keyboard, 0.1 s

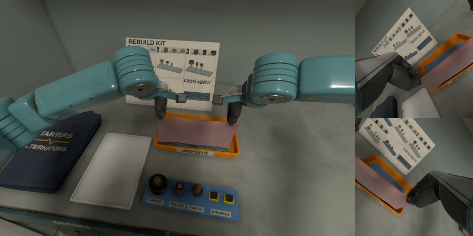R 159 348 351, 0 100 0, 12 0 99, 0, tips 15 34 125, 20 46 124, 5 45 125. L -49 349 376, -1 100 0, -12 0 -99, 0, tips 15 -34 124, 21 -46 124, 4 -45 124. Base. Head 7 45. Camera 541, 0 70 71, 100 0 0

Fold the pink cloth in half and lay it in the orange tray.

B 0 -1 0.0
